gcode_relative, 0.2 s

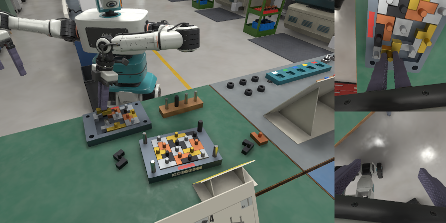R 360 -371 219, 0 0 -100, -26 -97 1, 128. L 410 35 96, 21 -18 -96, 64 76 0, 13. Base. Camera 1080 416 638, -77 -12 -63, -14 99 -2

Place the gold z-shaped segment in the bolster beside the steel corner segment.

T2 G91 G1 X0.6 Y0.4 Z-15.6 A0.0 B0.0 C0.0 S0.0
